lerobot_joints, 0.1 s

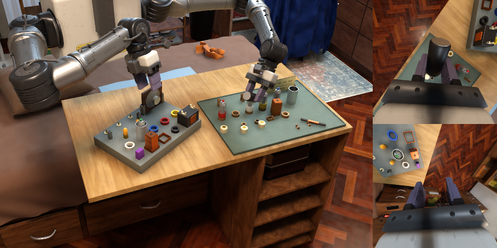R joints 95 18 -81 126 83 -95 -4, 376 13 1116, 27 10 -96, 89 34 29, 47. L joints 66 82 -78 108 113 -58 -59, 443 392 973, 16 -55 -82, -96 -27 0, 32. Torso joints 346. Base. Camera 1344 -492 1829, -65 43 -62, 54 84 1
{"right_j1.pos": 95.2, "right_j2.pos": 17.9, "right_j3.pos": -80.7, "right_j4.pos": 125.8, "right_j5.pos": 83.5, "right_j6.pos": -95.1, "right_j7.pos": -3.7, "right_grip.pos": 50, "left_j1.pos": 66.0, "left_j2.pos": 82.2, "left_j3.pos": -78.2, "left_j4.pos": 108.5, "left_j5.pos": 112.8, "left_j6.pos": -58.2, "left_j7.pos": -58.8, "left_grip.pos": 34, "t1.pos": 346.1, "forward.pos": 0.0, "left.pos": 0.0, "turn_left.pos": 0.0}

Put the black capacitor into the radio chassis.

{"right_j1.pos": 95.9, "right_j2.pos": 14.1, "right_j3.pos": -79.6, "right_j4.pos": 124.4, "right_j5.pos": 82.9, "right_j6.pos": -93.5, "right_j7.pos": -10.4, "right_grip.pos": 50, "left_j1.pos": 65.5, "left_j2.pos": 82.6, "left_j3.pos": -76.2, "left_j4.pos": 113.0, "left_j5.pos": 120.3, "left_j6.pos": -58.7, "left_j7.pos": -65.0, "left_grip.pos": 1, "t1.pos": 346.1, "forward.pos": 0.0, "left.pos": 0.0, "turn_left.pos": 0.0}
